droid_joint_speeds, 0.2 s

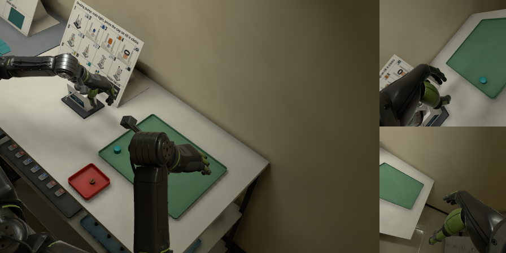R joints 102 64 -50 107 -95 110 -141, 418 -325 1227, 0 0 -100, 100 0 0, 96, tips 15 -12 123, 21 106 124, 4 106 125, -13 107 122, -28 104 102. L joints 66 52 -59 108 55 -78 41, 531 216 968, 0 0 -100, -99 17 0, 36, tips 15 -21 124, 24 -73 126, 6 -72 125, -10 -40 66, -22 -40 59. Torso joints 406. Base. Camera 9 -709 2017, 50 46 -74, 75 -65 11

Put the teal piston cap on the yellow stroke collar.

[0.00, 0.00, 0.00, -0.01, 0.00, 0.00, 0.00, 0.00, 0.000, 0.000, 0.000, 0.000, 0.000, 0.000, 0.000, 0.000, 0.000, 0.000, 0.000, 0.000, 0.000, 0.000, 0.000, -0.14, -0.35, -0.32, 0.01, -0.33, 0.22, 0.14, 0.62, 0.000, 0.000, 0.000, 0.000, 0.000, 0.000, 0.000, 0.000, 0.000, 0.000, 0.000, 0.000, 0.000, 0.000, 0.000, -0.002, 0.000, 0.000, 0.00]
